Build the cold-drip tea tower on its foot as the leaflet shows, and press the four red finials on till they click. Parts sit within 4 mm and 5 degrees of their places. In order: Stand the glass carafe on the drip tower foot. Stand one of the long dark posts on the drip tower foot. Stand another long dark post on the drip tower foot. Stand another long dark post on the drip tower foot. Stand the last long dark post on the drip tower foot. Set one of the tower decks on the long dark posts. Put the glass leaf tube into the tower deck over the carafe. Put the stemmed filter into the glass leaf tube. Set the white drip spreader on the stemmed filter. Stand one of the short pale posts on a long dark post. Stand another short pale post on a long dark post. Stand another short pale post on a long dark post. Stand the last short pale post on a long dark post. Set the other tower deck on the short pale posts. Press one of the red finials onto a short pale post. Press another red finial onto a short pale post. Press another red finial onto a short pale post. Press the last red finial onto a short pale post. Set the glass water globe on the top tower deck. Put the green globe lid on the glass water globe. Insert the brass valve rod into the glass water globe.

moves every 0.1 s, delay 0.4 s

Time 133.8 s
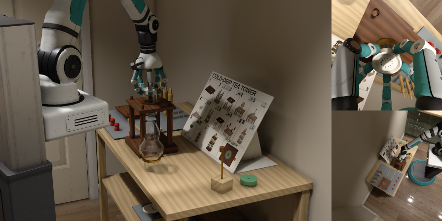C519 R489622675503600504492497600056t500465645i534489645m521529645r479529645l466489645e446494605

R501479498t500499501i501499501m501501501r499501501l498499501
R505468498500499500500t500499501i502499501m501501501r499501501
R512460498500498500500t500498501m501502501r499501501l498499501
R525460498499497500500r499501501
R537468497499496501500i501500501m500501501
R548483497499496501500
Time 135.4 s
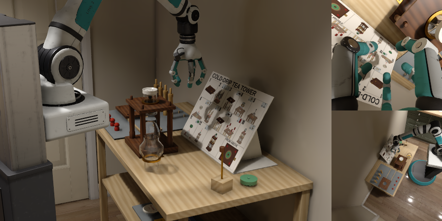C519 R525615674501600502480498598066t500460646i539487647m524533647r476533647l462487646e462502609

hold
B500501500
B502507500
B505517500
B508529500
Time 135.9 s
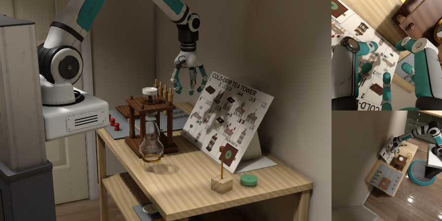C519 R526620673502600502479498598066t500460646i539487647m524533647r476533647l462487646e464504610

B510539501
B512547501
B514553501
B516558501
B517562501
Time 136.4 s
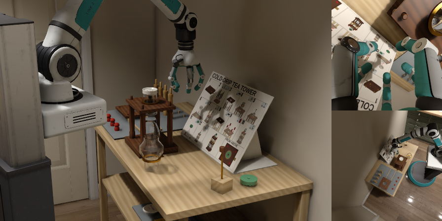C519 R522620682501600502479498598066t500460646i539487647m524533647r476533647l462487646e461504617

B517563501
B517562501
B516560500
B515555500
B513549501
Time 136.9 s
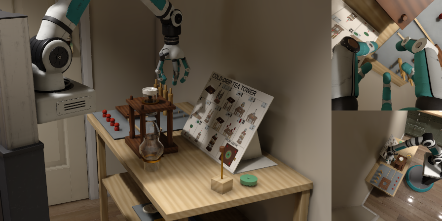C519 R509620712502600502478498598066t500460646i539487647m524533647r476533647l462487646e449504646

B511541501
B509532500
B506522500
B503511500
hold
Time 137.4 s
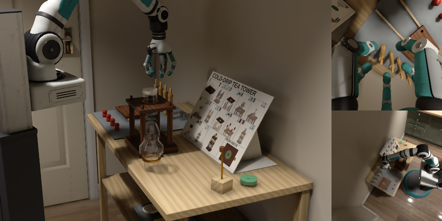C519 R496620742502600502478498598066t500460646i539487647m524533647r476533647l462487646e436504676

hold
hold
hold
hold
hold
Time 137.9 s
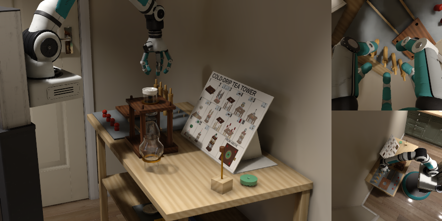C519 R493620749502600502478498598066t500460646i539487647m524533647r476533647l462487646e432503685

hold
R505504501500499500500
R512510504500497500500
R520518506499496501500
R526523509499495501500
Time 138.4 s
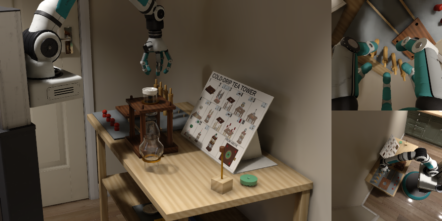C519 R493620749502600502478498598066t500460646i539487647m524533647r476533647l462487646e432504686

R528526509500494500500
R526526508500494500500
R517522505500495500500
R509517503500496500500
R503508500
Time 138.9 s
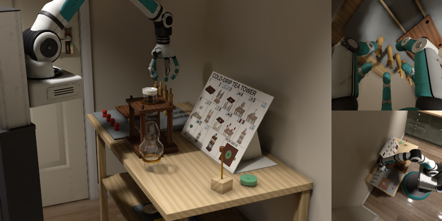C519 R503629753500600501471499596066t500460646i539487647m524533647r476533647l462487646e439512691

hold
hold
hold
R500508499t500501500i498501500m499498500r501498500l501501500
R500518499t500504500i495502500m497496500r503495500l504502500
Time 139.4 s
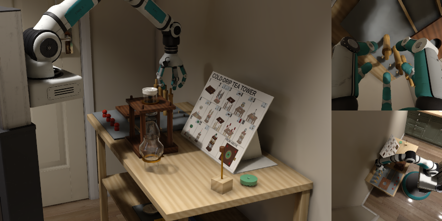C519 R510639756499600500464500593066t500460646i539487647m524533647r476533647l462487646e447522696

R500525499t500508501i492503500m495493500r505493500l507503501
R500525499500500499500t500510501i490503500m494491500r506492500l510503501
R499522498t500511500i489503500m493491500r507491500l511503500
R499516499t500511500i489503500m493491500r507490500l511503500
R500508499t500511500i489504500m493490500r507490500l511504500
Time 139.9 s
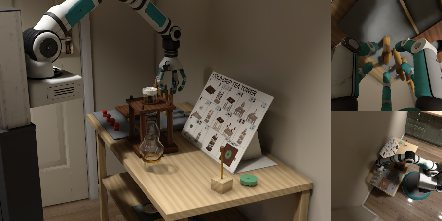C519 R510644756500600500464500593060t500462646i536489647m522531647r478530647l464488646e448524697

Rt500510500m495493500l511504500
Rt500506499i494502499m497495499r504495499l506502499
Rt500502499
Rt500509495i487504493m492489493r508489493l512504493
Rt500516491i479507486m486481486r513482486l521507486
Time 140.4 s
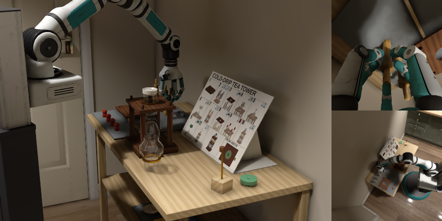C519 R510653756500600500464500593027t500479647i521493647m512517647r487517647l479493648e450529700

Rt500519488i474508482m484477482r516478482l526508482
Rt500517490i477507485m486480485r514481485l522507485
R499498499t500514492i481506488m488483488r512484488l518506489
R499491499l519506488
R500482499i480506488
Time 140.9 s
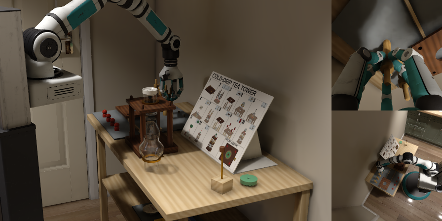C519 R510653756500600500464500593017t500484646i516495646m510514646r490513646l485495646e450529700

R500470498500501500500
R500460498500503500500
R499453496500504500500
R498449492500506501500
R496449485500508501500
R494452478500509500500t500516491i477506486m487480485r514482486l521506487
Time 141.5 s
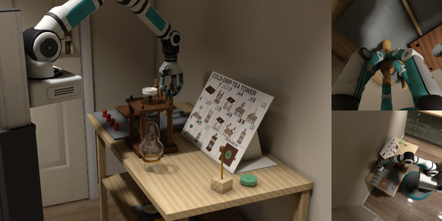C519 R510646756500600500465500594017t500484646i516495646m510514646r490513646l485495646e448525698

R493457470500511500500t500518489i475507483m485478482r516479483l524507484
R491463463500512501500t500520488i473508481m484476480r517477481l526508482
R488470458500513501500t500520487r517478481
R488475454499514500500
R487479452499514500500m484477481r516478482l525508483
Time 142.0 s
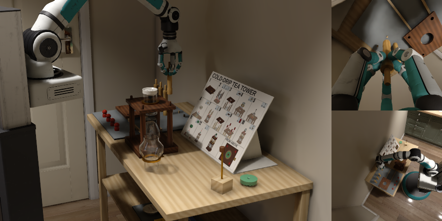C519 R508620750501600500477500597017t500484646i516495646m510514646r490513646l485495646e440510689

R487481451500515501500
R487482450500516501500
R487482451499516501500
R487482451499516500500
R487482451499516500500
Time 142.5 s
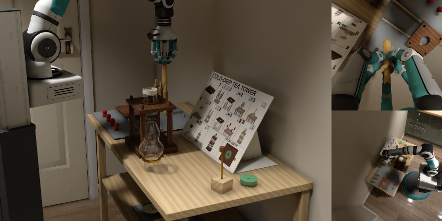C519 R502604727501600500502500600017t500484646i516495646m510513646r490513646l485495645e428496672

R487482451500515501500
R487481451500515501500
R487481451499515500500
R487482451499514500500
R486486450499513500500
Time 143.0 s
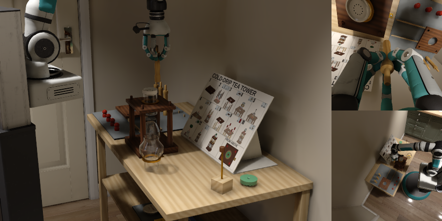C519 R495595700500600500532499595017t500484646i516495646m510513646r490513646l485495645e413488657

R487491450499512500500
R488505453499511501500
R489520458499509501500i472507480m484476480r517478481
R493531471499508501500
R496536484499506500500
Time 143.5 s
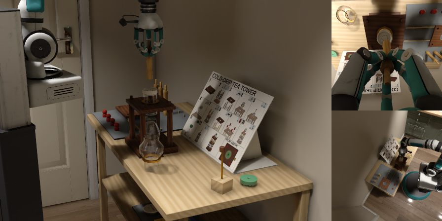C519 R487585674501600501557499582017t500484646i516495646m510513646r490513646l485495645e396486648

R499531493499504500500
R500521497500503500500
R500510498
R499503499t500515492i479506487m488482487r512484488l518505489
Rt500514492m489482488r512485489l517505490
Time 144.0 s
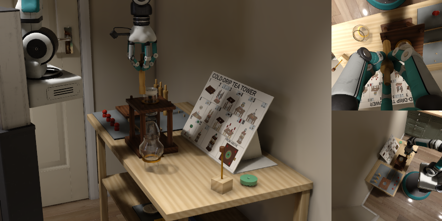C519 R482597655500600501570500572017t500484646i516495646m510513646r490513646l485495645e394485647

hold
Ri480505488
hold
hold
R500500500m489483488r511485489l517504490
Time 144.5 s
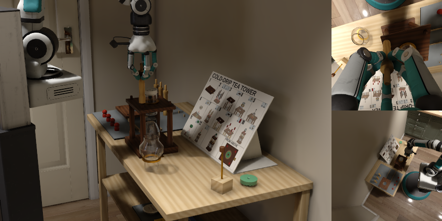C519 R482603655500600501571500570017t500483646i516495646m510513646r490513646l485495646e397486647

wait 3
R500500499
R500503499
R500505500
R500505500
R500504499
R500504499
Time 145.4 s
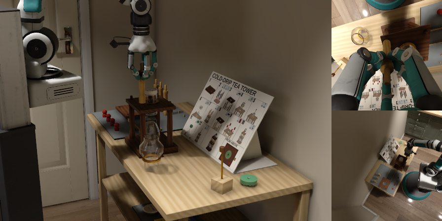C519 R482603655500600501571500570017t500483646i516495646m510513646r490513646l485495646e397486648

R500504499
R500504500
R500504500t500514492m490483489r511486490l516504491
R500504500
R499504499
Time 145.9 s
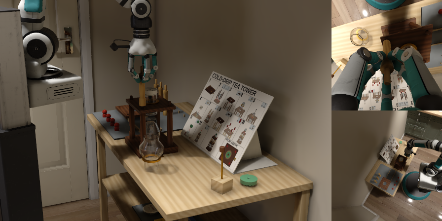C519 R482606655500600501571500570017t500483646i516495646m510513646r490513646l485495646e399486648

R499504499
R500504499
hold
Rt500515491i480505487m489482487r511485489l517504490
Rt500517490i477506485m488480485r513482487l520505488
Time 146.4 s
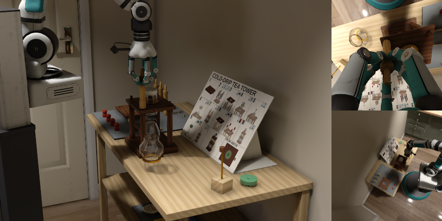C519 R482608655500600500571500570017t500483646i516495646m510513646r490513646l485495646e401486648

Rt500518489i475507483m486478483r514480485l522506486
Rt500517490i477506485m487480485r513482486l520505487
Rt500507496i490503494m494491494r506492495l509502495
Rt500499500i501500500m500501500r500501500l499500500
hold
Rm500501500r500501500
Rt500499500i500500499m501500500r500501500l499500500
Rt500498500i502499500m501501500r499501500l498499500
Rt500496500i503499500m502502500r498502500l497499500
R500495500i503499500r498503500l497499500
R500487500t500495500i505498500m504505500r496505500l494498500
R500475501t500492500i508497500m505507500r495507500l492497500
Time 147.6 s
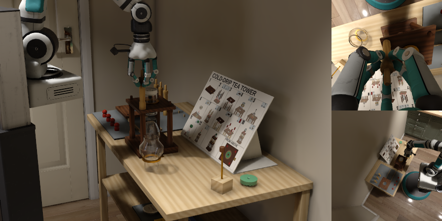C519 R482609655500600501571500570021t500481646i518494646m511515647r489515646l483494646e401486648

R500464503t500490500i510497500m507509500r494509500l489497500
R502460512t500489500i511496500m507510500r493510500l489496500
R504462524
R507475537
R509494546500501500500
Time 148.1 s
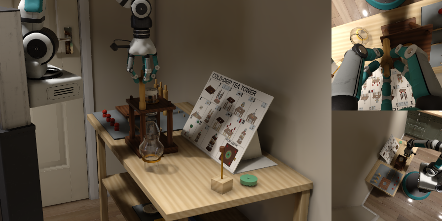C519 R482604655500600501571500570034t500474646i524492646m515520646r485520646l476492646e398486648

R510511549
R510519549
R510523548501501500500l499500500
R509524547
R509524547501501500500
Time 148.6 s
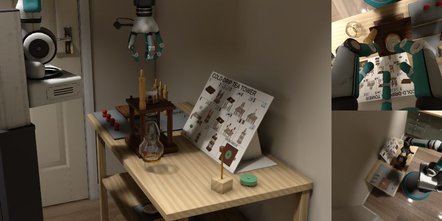C519 R485589670500600500572500569057t500463646i534488646m521530646r478529646l466489646e395485647

R509524548
R509524548501501500500
R509523547501502499500
R509523546
R509523546
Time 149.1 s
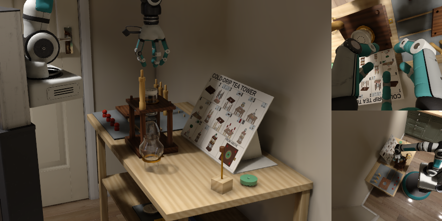C519 R490600697500600499573501568058t500463646i535488646m522530646r478530646l465488646e412488656

R509524547501501500500
R508524547
R508523547501501500500
R509523546
R509523546501501499500
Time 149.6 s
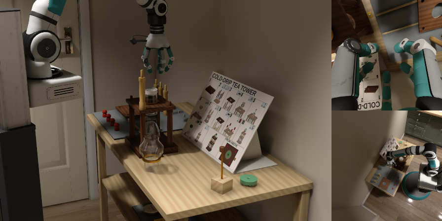C519 R495613724500600499574501567058t500463646i535488646m522530646r478530646l465488646e427496672

R509524546
R508524543
R508524537
R506521528501501500500
R503517517
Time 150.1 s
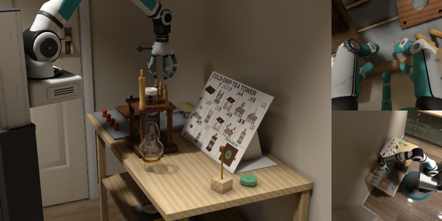C519 R500626750500600499576501565058t500463646i535488646m522530646r478530646l465488646e438510690

R502510508
hold
hold
R500499498
hold
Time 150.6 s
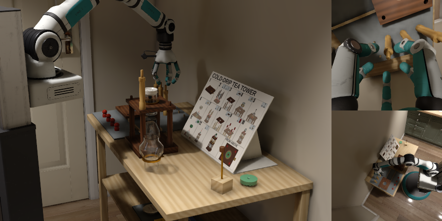C519 R504638769500600499576501564058t500463646i535488646m522530646r478530646l465488646e444526703

hold
R500499498
hold
R500499498
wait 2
R500507498t500502500m499499500r501499500l501500500
R500516498t500505500i496502500m497496500r503496500l504502500
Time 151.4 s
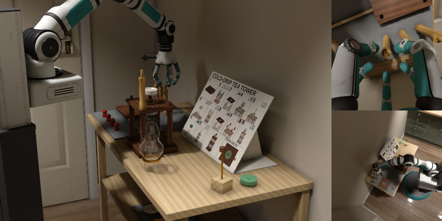C519 R504639770500600500576500564058t500463646i535488646m522530646r478530646l465488646e444527703

R500523498t500508500i493503500m495493500r505493500l508503500
R500525499t500510500i490504500m494491500r506492500l510503500
R500522498t500511500i490503500m493491500r507491500l511503500
R500515498501500499500t500511500i489503500m493491500r507491500l511503500
R500507498i489503500m494491500r506491500l511504500
Rt500505500i496501500m497495500r503496500l505502500
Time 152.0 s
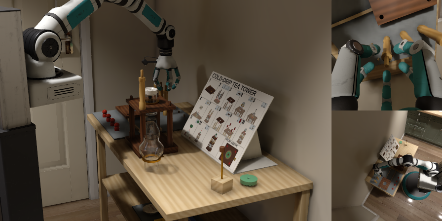C519 R504646769500600499576501564049t500468646i532490646m519526646r481526646l468490646e446530704

Rt500503500i496502500m498496500r503496500l505502500
Rt500506497i493503496m495493495r505494496l507502496
Rt500515491i480507487m487482486r513483486l520506487
Rt500520487i473509480m482476479r517476479l527509480
Rt500514492i481506488m487483487r512484488l518506488
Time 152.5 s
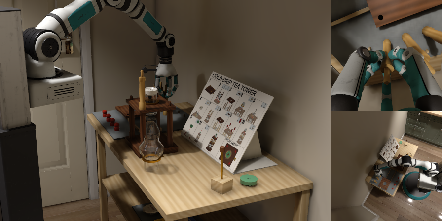C519 R504653769501600500577500564021t500482647i518494647m511515647r489515647l483494647e447534706

Rt500512493i483505490m489485489r510485490l516505490
R499497499t500513492i483506489m488484488r511484488l517506489
R499491499
R500482499i482506489
R500471496t500514492m488483487l519506488
R500463492t500515491i481506488m487483486r512483487l519506487
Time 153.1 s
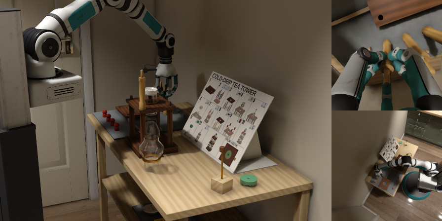C519 R504653769501600500577500564017t500484646i516495645m510513646r491513646l485495646e447534706

R500457484500499501500
R501456476
R501461466t500516490i479507486m486481485r513481485l521507486
R501467459500499500500t500519488i476508483m484478482r515479482l524508483
R502473454t500521486i473508480m483476479r517476479l527509480
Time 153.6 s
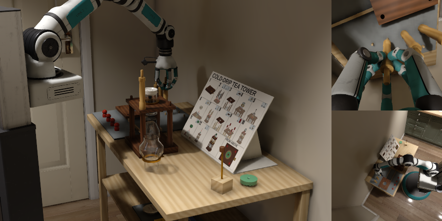C519 R504642768501600500577499564017t500484646i516495645m510513646r490513646l485495646e445526703

R502478452499499500500t500522486i472509479m482475478r518475478l528510479
R502482450t500522485m481475477l528510478
R502483450499499501500i471509479r518475477l529509478
R501483449500499501500t500520487i474508482m483477480r516477480l526508481
R501484449500499500500t500521486i472508480m482475478r517475478l528509479
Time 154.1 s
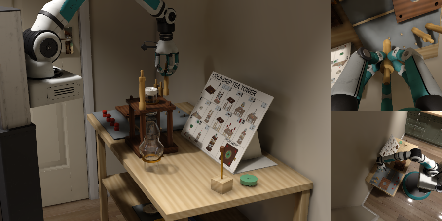C519 R505622749500600501575499566017t500484646i516495645m510513646r491513646l485495645e439509688

R502484449499498500500t500522485i471509478m481474476r518474476l529510477
R502483450
R501483450
R501483450500499500500
R502483450t500521486i473508480m482476478r516476479l527509480
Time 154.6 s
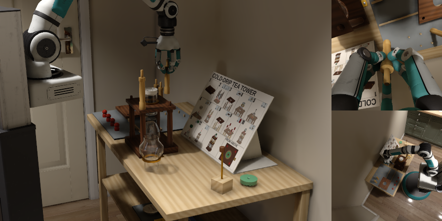C519 R506613722500600501574499567017t500484645i515495645m510513646r491513646l485495645e433498673

R502484450499499500500t500523485i470509478m481474476r518473476l530510477
R502485449
R501487449499499501500
R501492454
R501498460499499500500
